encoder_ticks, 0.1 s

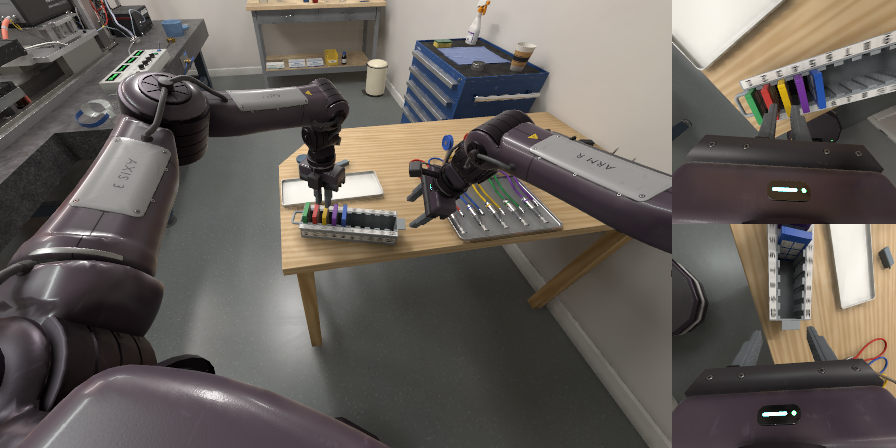R joints 98 5 -109 56 -54 23 33, 643 58 164, 14 39 -91, 87 38 30, 64. L joints 102 32 -120 61 -74 20 116, 609 298 130, 0 0 -100, -6 -100 0, 18. Torso joints 750. Camera 130 35 640, 61 28 -74, 42 -91 0
3163,2108,809,2683,1437,2311,2427,64,3212,2413,687,2747,1201,2272,3367,18,750

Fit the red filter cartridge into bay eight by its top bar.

3121,2091,819,2617,1465,2299,2458,64,3204,2429,703,2748,1192,2259,3448,18,751
